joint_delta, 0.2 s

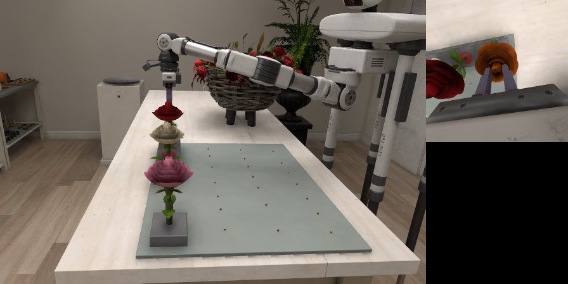R joints -12 106 88 52 -101 -101 -31, 874 -167 1101, 0 0 -100, -17 -99 0, 24. Torso joints 670. Base. Camera 1086 1049 1381, -29 -90 -33, -95 30 4

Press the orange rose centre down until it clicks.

R500500500500500500500497
